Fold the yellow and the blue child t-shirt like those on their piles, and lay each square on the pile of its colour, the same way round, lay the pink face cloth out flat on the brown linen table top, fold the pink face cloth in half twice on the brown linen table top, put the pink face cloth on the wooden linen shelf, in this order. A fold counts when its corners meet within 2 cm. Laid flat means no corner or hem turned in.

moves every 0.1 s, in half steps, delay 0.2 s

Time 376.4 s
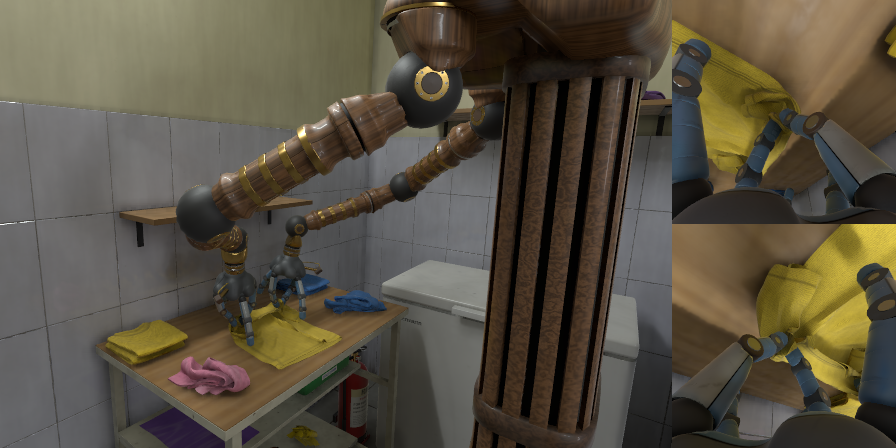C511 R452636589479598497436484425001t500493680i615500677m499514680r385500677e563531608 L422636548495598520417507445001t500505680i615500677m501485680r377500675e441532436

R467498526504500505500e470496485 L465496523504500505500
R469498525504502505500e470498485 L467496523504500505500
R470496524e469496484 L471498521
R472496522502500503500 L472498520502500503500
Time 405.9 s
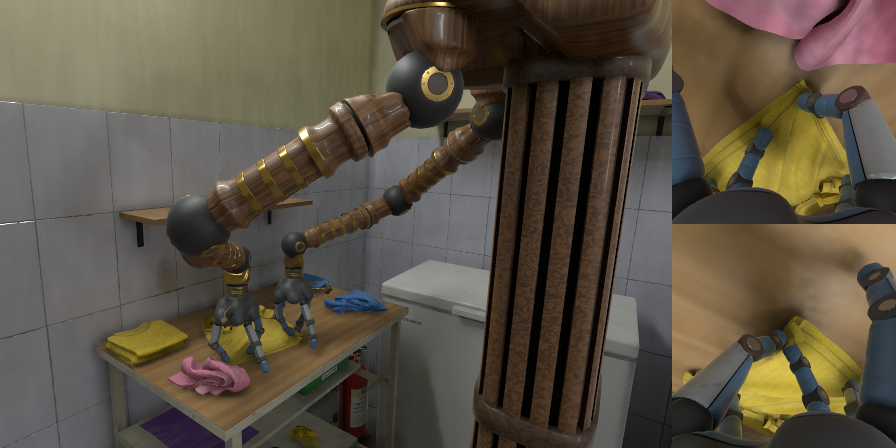C511 R470644549500600500419500441000t500491681i616500677m500510680r376500674e558543597 L433647515500600500426500433054t500538679i646500657m500464679r354500657e442536420

R506498501493500508500 L498492494m500501500
R504498499493500508500 L494496492t500498499
R503498500495500509500 L490498490
R503500500495500509500 L487500490
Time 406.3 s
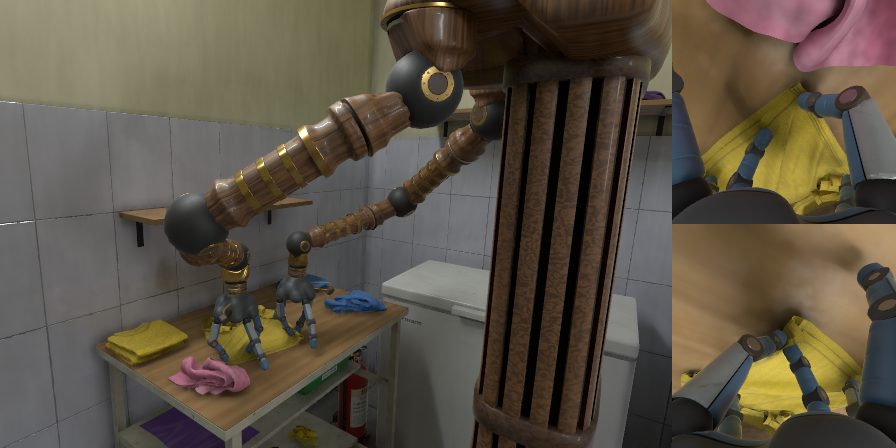C511 R470644548494600495419492441000t500491681i616500677m500510680r376500674e563544599 L432646514500600500426500433053t500537679i646500657m500464679r354500657e442535418

R503500500493500508500 L491502492
R503500500495500507500 L498502494
R503498500495500507500 L500506497
R504498499497500505500 L502508499
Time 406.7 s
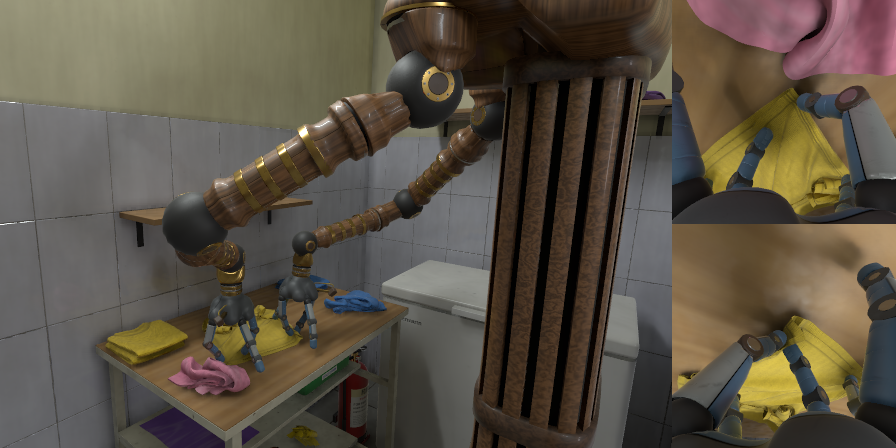C511 R470644548488599491420485442000t500491681i616500677m500511680r376500674e569546600 L430646513500600500426500433052t500536679i646500657m500464679r354500657e442535417

R503500500498500504500
L502500499
hold
hold
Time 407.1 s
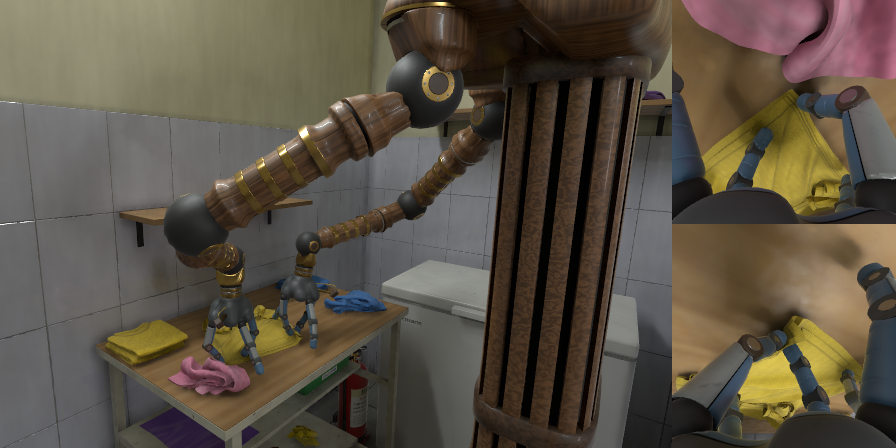C511 R470644549485598489421482442000t500491681i616500677m500511680r376500674e571547600 L430647513500600500426500433052t500536679i646500657m500465679r354500657e442535418

Lm500499500
L503502500
L503506500
L502506499
hold
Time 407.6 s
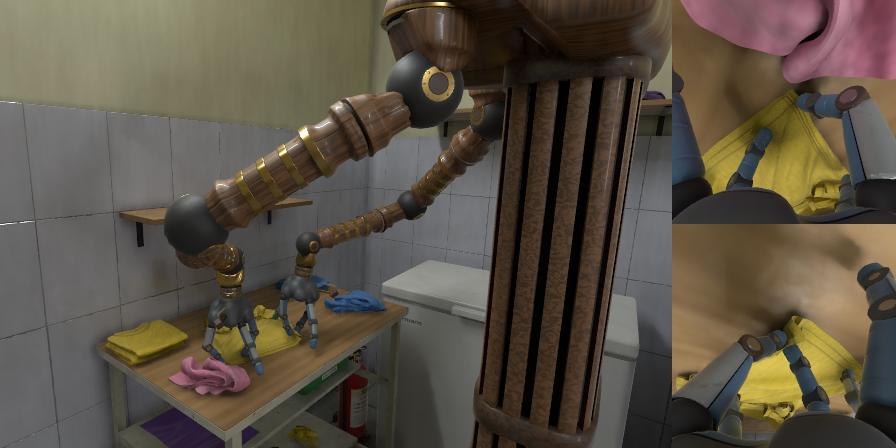C511 R470644548485598489421482442000t500491681i616500677m500511680r376500674e571547600 L430648513501600500426500433051t500536679i646500657m500465678r354500657e442536418

hold
L502502499t500499500i499500501m500501500
Lt500495498i496500504m500506498r505500504
L502504499t500493498i493500506m500509497r508500506
Lt500494498i492500506r508500506
Lt500498499i490500508m500503499r508500506
